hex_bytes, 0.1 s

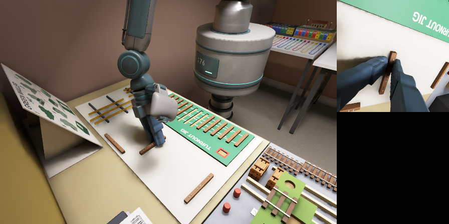R -39 425 411, 24 92 -31, 63 -40 -67, 13. Base. Camera 1126, -1 60 80, 100 2 0

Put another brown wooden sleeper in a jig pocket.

8007FA805800800800DB7800800800
